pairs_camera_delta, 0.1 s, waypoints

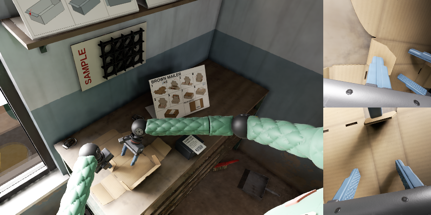R -183 277 1148, -36 84 40, -71 -53 47, 72. L -269 301 1088, 20 49 85, 68 -69 25, 0. Base. Camera 1026, 7 -72 -69

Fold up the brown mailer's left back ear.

R: position x=+0 y=+9 z=+7 rotation rx=+0.2 ry=+0.8 rz=+0.1 grip=-1 | L: position x=+8 y=+4 z=+16 rotation rx=-6.4 ry=-4.5 rz=+4.0 | base forward=+0 left=+0 turn_left=+0.0
